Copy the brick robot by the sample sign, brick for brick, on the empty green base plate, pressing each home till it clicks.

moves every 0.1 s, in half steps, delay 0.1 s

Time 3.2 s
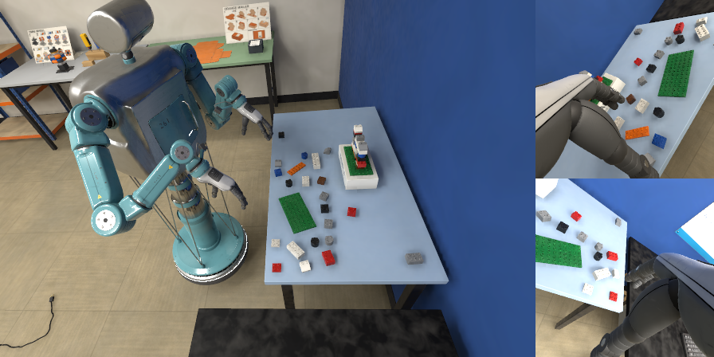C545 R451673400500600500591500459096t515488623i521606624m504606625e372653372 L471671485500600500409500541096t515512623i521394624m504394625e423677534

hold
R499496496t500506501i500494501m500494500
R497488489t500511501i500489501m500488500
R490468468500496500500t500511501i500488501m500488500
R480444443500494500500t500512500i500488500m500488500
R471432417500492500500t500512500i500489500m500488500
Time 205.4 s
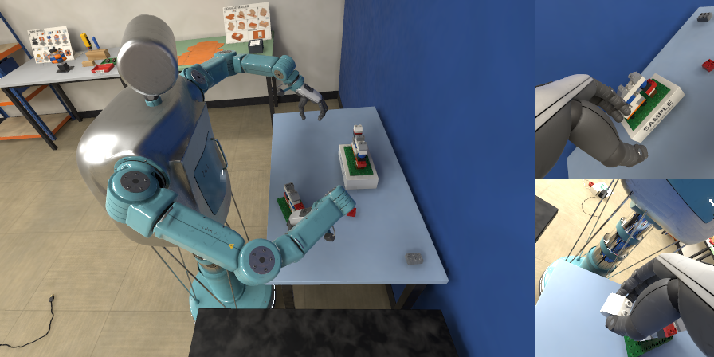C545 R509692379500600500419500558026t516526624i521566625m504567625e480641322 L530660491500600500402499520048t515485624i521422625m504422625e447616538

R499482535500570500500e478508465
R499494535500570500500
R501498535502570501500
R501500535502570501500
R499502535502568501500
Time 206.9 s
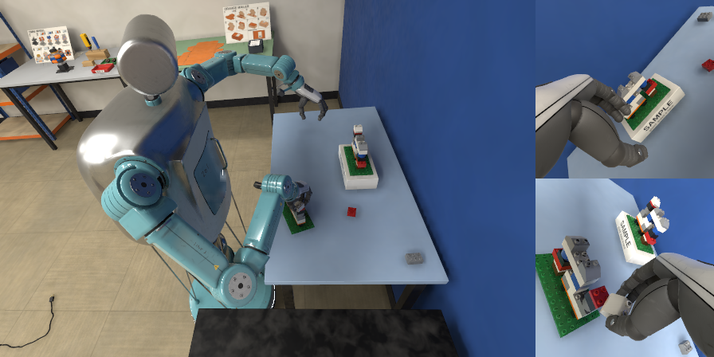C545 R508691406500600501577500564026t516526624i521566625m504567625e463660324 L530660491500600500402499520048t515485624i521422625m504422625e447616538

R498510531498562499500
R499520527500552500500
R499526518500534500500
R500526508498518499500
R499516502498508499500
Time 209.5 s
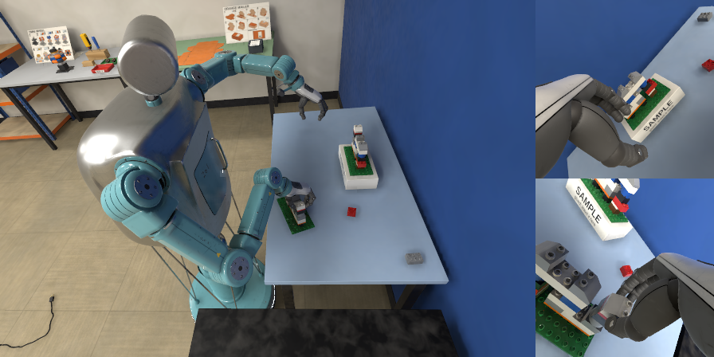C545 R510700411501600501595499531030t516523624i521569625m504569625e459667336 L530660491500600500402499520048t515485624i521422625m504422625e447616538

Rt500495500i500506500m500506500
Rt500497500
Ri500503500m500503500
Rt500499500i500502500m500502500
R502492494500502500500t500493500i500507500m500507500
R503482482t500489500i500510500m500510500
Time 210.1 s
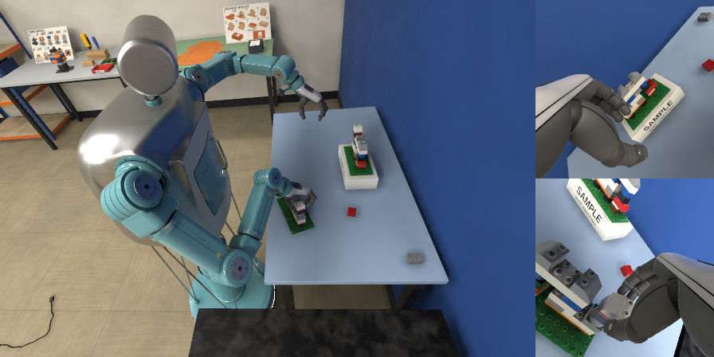C545 R510700411501600501595499531040t515520624i521574626m504575625e459667336 L530660491500600500402499520048t515485624i521422625m504422625e447616538

R508458456500506500500t500491500
R513434429500508500500
R519416408500510500500
R521412394500512500500
R520426389499514502500e505464427
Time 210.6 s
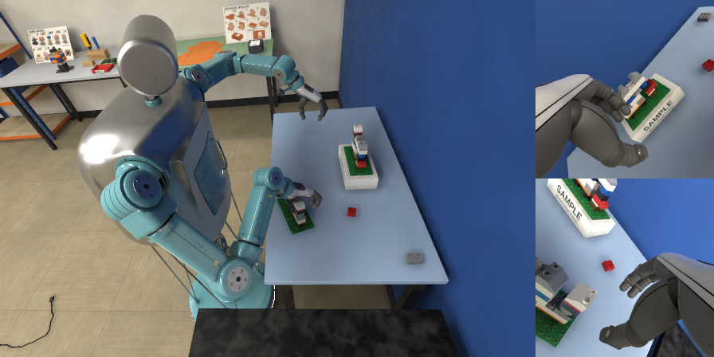C545 R513685395501600502597498525059t515510624i521584626m504584625e461662323 L530660491500600500402500520048t515485624i521422625m504422625e447616538

R520446389498514501500
R519476399498512499500
R515502415500510500500
R509512444500508500500
R506510471
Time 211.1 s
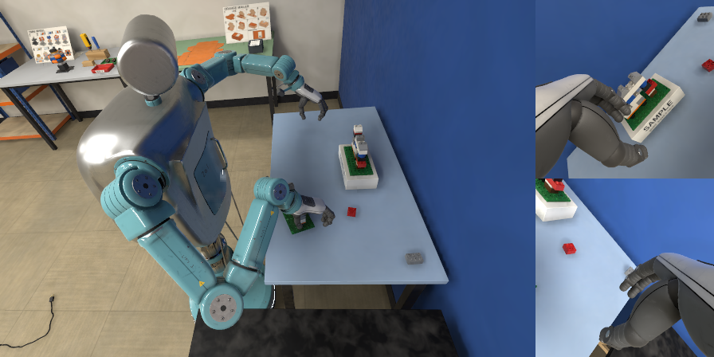C545 R517677370501600501599498514059t515510624i521584626m504584625e456657307 L530660491500600500402499520048t515485624i521422625m504422625e447616538

R503504488
R501502496
hold
hold
hold
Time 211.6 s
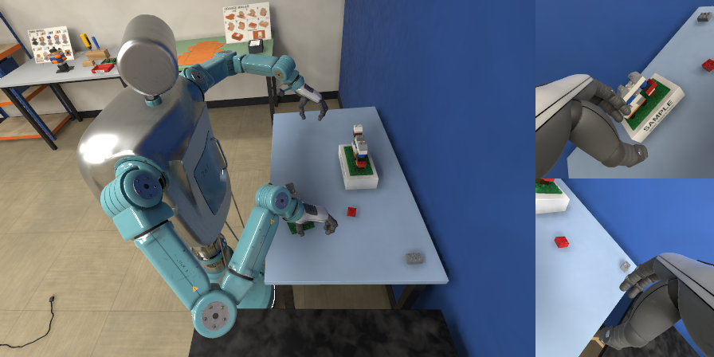C545 R518678367502600501599498513059t515510624i521584626m504584625e455656306 L530660491500600500402499520048t515485624i521422625m504422625e447616538

hold
hold
hold
hold
hold
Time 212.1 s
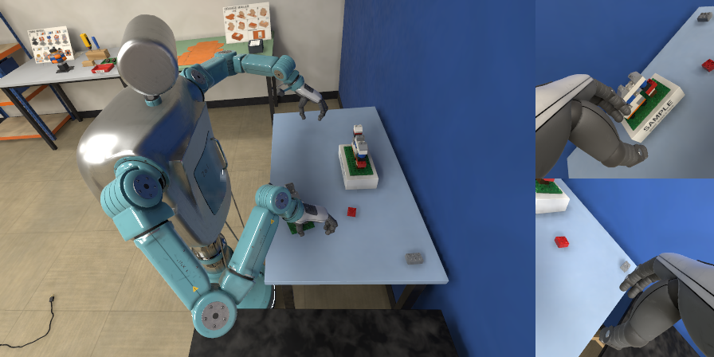C545 R518678367502600501599498513059t515510624i521584626m504584625e455656306 L530660491500600500402499520048t515485624i521422625m504422625e447616538

done
